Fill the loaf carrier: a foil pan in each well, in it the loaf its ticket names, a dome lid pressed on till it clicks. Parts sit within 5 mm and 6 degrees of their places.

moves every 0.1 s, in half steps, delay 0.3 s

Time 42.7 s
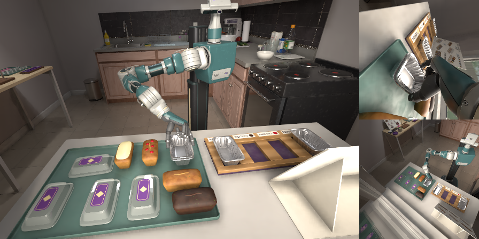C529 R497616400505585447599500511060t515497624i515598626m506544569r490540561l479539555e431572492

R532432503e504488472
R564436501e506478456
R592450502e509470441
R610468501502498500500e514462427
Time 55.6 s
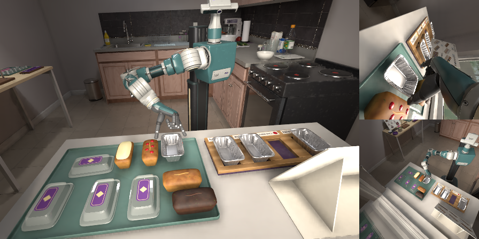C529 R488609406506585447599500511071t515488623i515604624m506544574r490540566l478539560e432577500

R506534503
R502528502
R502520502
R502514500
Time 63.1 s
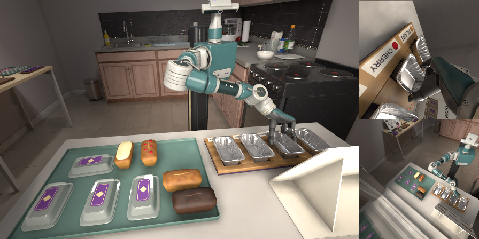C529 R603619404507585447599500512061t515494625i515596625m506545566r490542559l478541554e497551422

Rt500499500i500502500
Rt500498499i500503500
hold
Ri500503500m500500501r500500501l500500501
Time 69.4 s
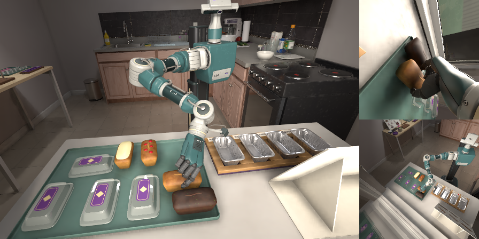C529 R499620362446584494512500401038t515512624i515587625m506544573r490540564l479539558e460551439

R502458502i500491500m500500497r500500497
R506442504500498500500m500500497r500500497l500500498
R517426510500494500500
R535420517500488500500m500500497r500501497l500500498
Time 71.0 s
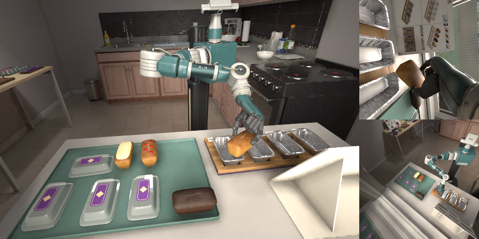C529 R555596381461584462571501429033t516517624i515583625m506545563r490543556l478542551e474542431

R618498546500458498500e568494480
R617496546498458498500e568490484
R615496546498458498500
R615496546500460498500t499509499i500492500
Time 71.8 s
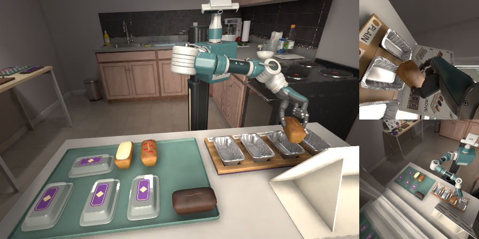C529 R607596400491584447599500483032t516517624i515582625m506545563r490543556l478542551e504538422

R562516523500478498500
R543522518498486498500
R521524510498492498500
R508518505
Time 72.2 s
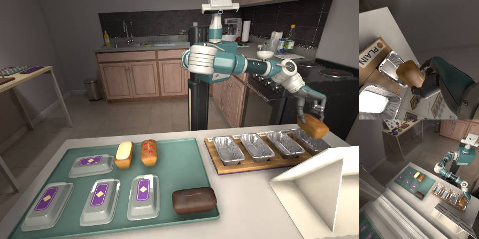C529 R628598407504584446600501508031t516517624i515582625m506545563r490543556l478542551e520538422

R500512502500500500500
hold
R500500502
hold
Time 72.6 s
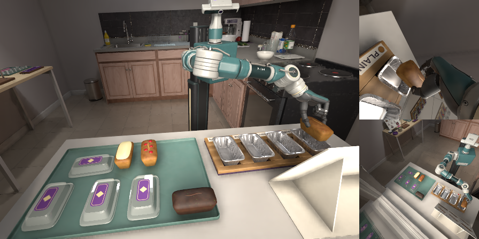C529 R632603409507584446599500513031t516517624i515582625m506545563r490543556l478542551e524542422

hold
hold
R500504502
R500512502500498500500
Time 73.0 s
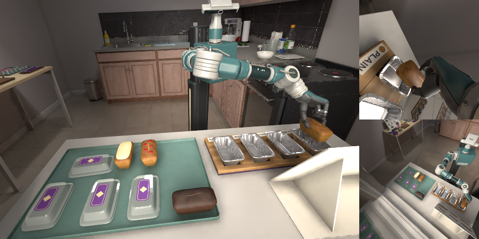C529 R632603409507584446599500513031t516517624i515582625m506545563r490543556l478542551e524542422

R500524500e502512498
R500532498500498500500e502514498
R500536500500498500500e502520498
R500534502e502522498
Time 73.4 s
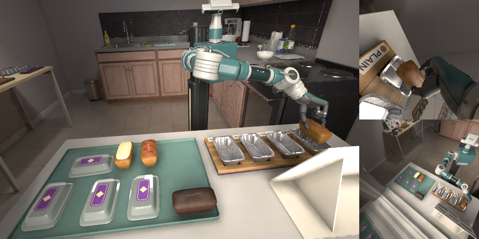C529 R632605408508584446599500514031t515517624i515582625m506545563r490543556l478542551e524543421

R500528504
R500520504
R500514504
R500508502
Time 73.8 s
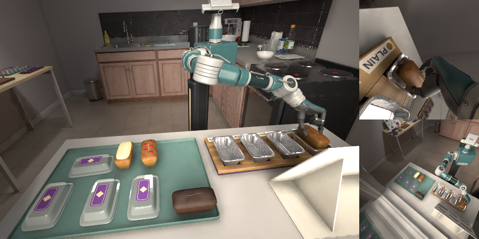C529 R631613408508584447599500515031t515517624i515582625m506545563r490543556l478542551e525547421

hold
hold
R502498504
hold
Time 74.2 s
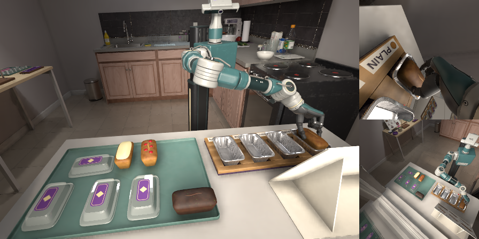C529 R631616408508584446599500515031t515517624i515582625m506545563r490543556l478542551e525550421

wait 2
Rt500504500i501496500
Rt501500500i500499500
Rt500499500i500501500
Rt500499500i500502500
R500500502t499495500i500504500m500500502r500499501l500499501
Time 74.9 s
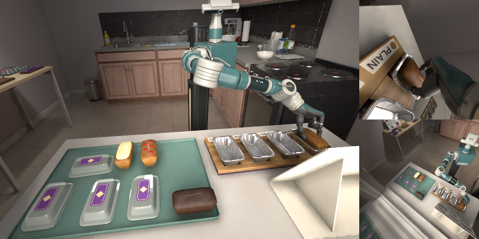C529 R632616408508584446599500515031t516517624i515582625m506545563r490543556l478542551e525550421

Rt499488500i500509500m500499506r500499502l500500503
Rt499488500m500498507r500498506l500499504
Rt500489500i500503500m500499507r500499504l501497504
Rt500495500m500500506r500498507l501498505
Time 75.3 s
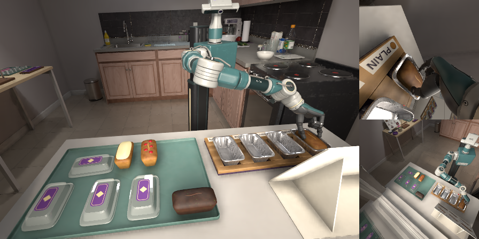C529 R632616408508584446599500515034t516515624i515584626m506545563r490543556l478542551e525550421

Rt500499500i500499500r500499505l500500503
Rl500501503
Rm500500501r500500502l500500502
R500496504
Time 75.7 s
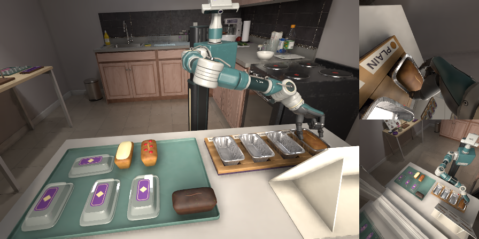C529 R631616408508584446599500515049t515503624i515590626m506543571r490541561l479539556e525550421

hold
R502490502
R502480502
R500464502
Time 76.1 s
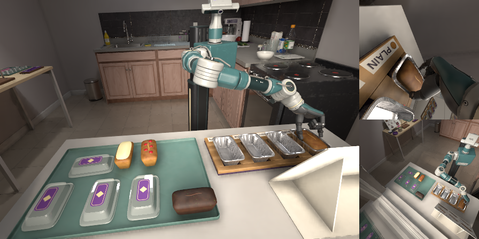C529 R631616408508584446599500515049t515503624i515590626m506543574r490540566l478539559e525550421

R498446504
R480434502e474458502
R448432502e444452503
R414444499
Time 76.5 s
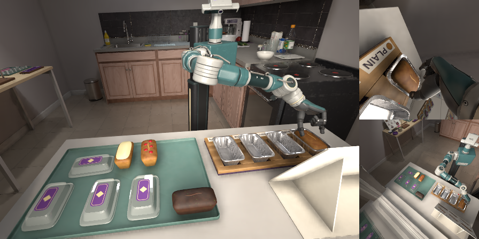C529 R631610408508584446599500515049t515503624i515590626m506543574r490540566l478539560e524547421

R392464497
R382482494
R380494496e378500522
R378500496e379504532
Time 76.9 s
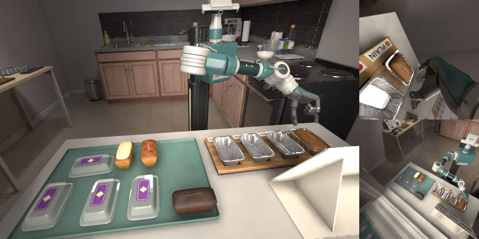C529 R618597407508584446599500515049t515503624i515590626m506543574r490540566l478539560e513538422

R378502496500502502500
R378502496
R378500496
R378502496502502500500
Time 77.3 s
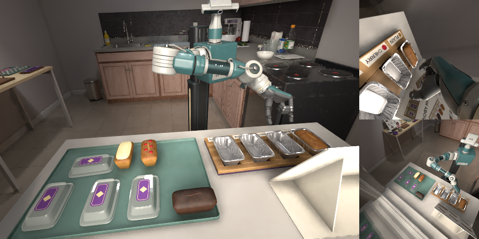C529 R592596405508584446599500515049t515503624i515590626m506543574r490540566l478539560e486538426

R378502496
R378502496
R378502496
R378500496
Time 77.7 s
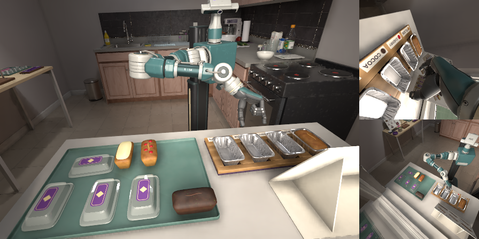C529 R565596404508584446599499513049t515503624i515590626m506543574r490540566l478539560e461545439

R378500496
R378500494e451556598
R378500494502502502500
R378500494
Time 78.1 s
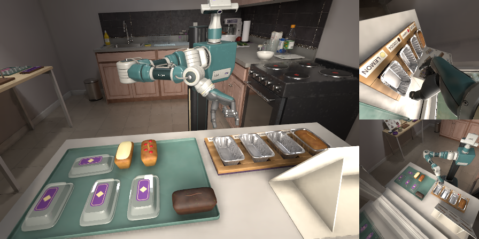C529 R539596403508584446599499513049t515503624i515590626m506543574r490540566l478539560e442555460

R376502495
R376500495e488540567
R376500493500502502500e493536558
R376500493e498530542
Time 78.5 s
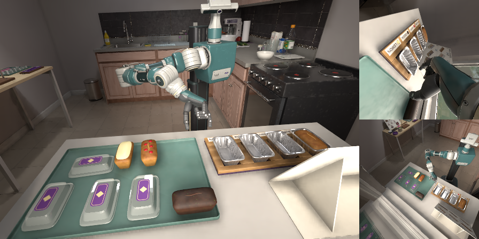C529 R512596401507584447599500513049t515503624i515590626m506543574r490540566l478539560e433566479

R376500493
R378500494
R378502494
R378504494
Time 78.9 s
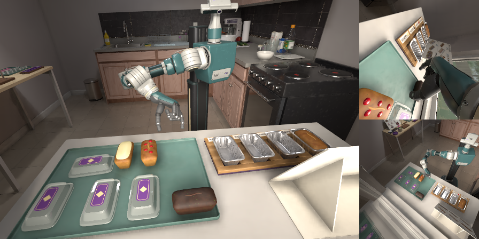C529 R482596400507584447599500512049t515503624i515590626m506543574r490540566l478539560e432575494

R382508494500502500500e501500494
R394514493e503504490
R410522494502502502500
R436532497
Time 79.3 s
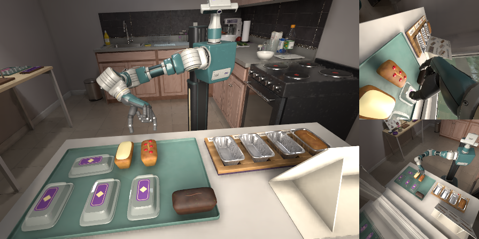C529 R459596398507585447599500512049t515503624i515590626m506543574r490540566l478539560e431575496

R462542499
R484540499500502502500
R496530500
R500518500
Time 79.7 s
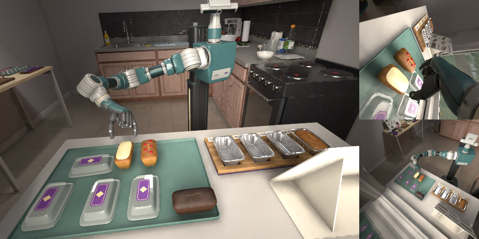C529 R442602397507585448599499511049t515503624i515590626m506543574r490540566l478539560e432575494

hold
R502502500
hold
hold
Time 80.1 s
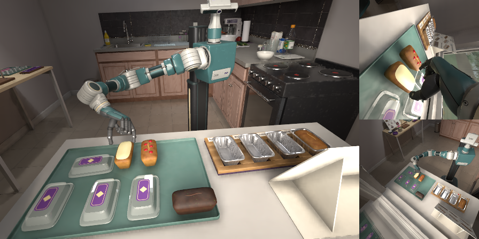C529 R441608397506585447599500511049t515503624i515590626m506543574r490540566l478539560e432576495

hold
R502506502
R502516502
R500530502500498500500
R500538502
R500538502
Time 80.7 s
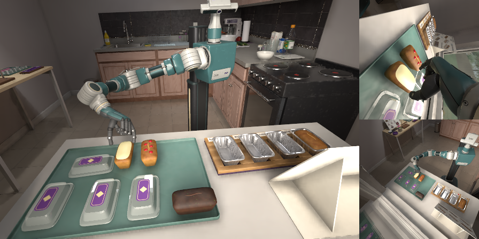C529 R441609397506585447599500511049t515503624i515590626m506543574r490540566l478539560e432576495

R502530502
R502520502
R502512500
R502506500
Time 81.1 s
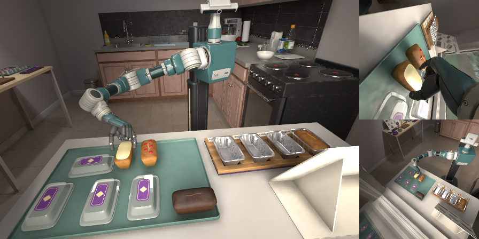C529 R440616397506585448599500511049t515503624i515590626m506543574r490540566l478539560e432578495

hold
hold
Rt500505500i500495500
Rt500511500i500490500
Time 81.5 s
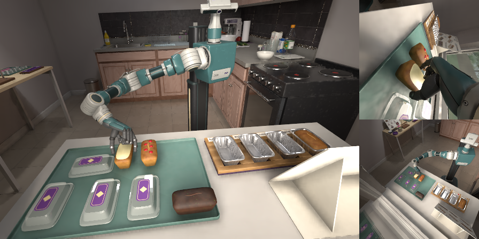C529 R440620397506585448599500512049t515503624i515590626m506543574r490540566l478539560e433579495

Rt500511500i500489500
Rt500511500i500501500
Rt500502500i500498500
Rt501505500i501493500m500500497r500500497l501500498
R502494502i501488500
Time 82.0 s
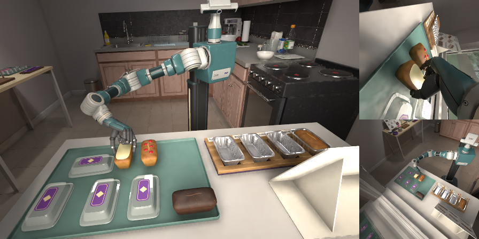C529 R440620397506585448599500512040t515509625i515585626m506543574r490540566l478539560e433579495

R502486502t501506500m500500497l501501497
R502472502t500508499m500500497r500500497l501500497
R502456502t499509499m500500497
R510440501t499509499m500500497r500500497l500500498
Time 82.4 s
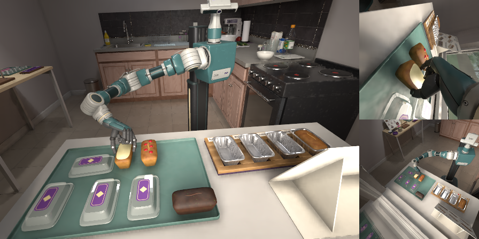C529 R440619397506585448599500512039t516510625i516584626m506543572r490540564l479539558e433579495

R520428502i500492499m500500497r500500497l500500498e499492492
R544426502
R574434500t499509499i500491499m500500497r500501497l500501498
R600450501500498500500
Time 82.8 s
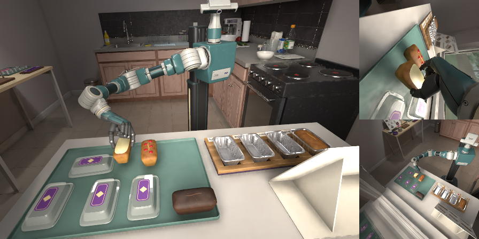C529 R441611397506585448599500511037t516511624i516582626m506543568r491540561l479539555e432576495

R614470502
R620486500t500508500m500501498r499501499l500501498e501498490
R622494500e502496482
R622496500e502490476
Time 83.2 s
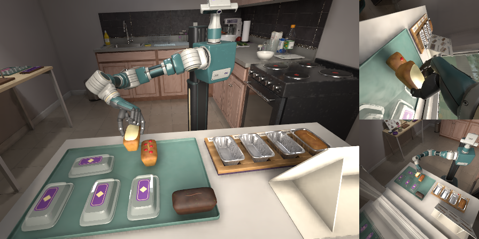C529 R455598397506585448599500512035t515512624i515581625m506544565r491541558l479540553e432575495

R622498500500498500500t500509499i500490499m500501499r500501499e503484466
R622498500e504478458
R622500500e506472450
R622498502e511468443
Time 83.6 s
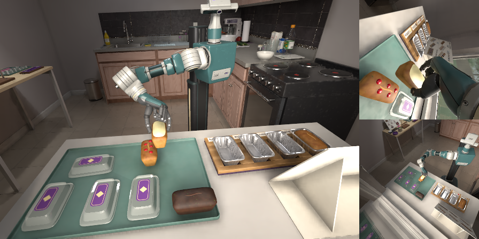C529 R481596397506585448599500512035t515513625i515581625m506545563r490541557l478541551e432573491

R622496500e516462433
R620498500e520460429
R616502502
R604502501
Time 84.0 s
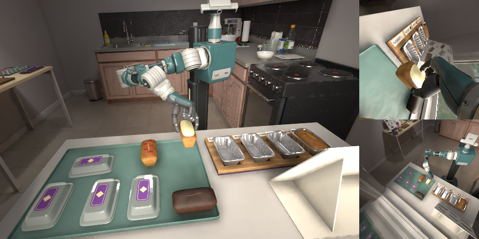C529 R507596397506585448599501513034t515514624i515580625m506545563r490542556l478541551e433567480

R590506502
R572510500
R552520500
R532522503
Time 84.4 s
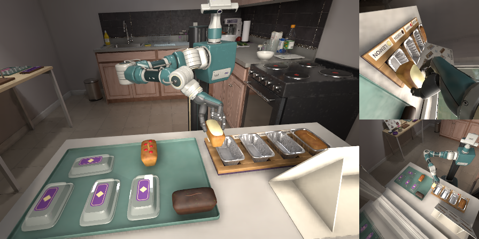C529 R532597397506585448599501513033t515514624i515579625m506545563r490542556l478541551e439558464

R514520503
R502514502
R500506502
hold
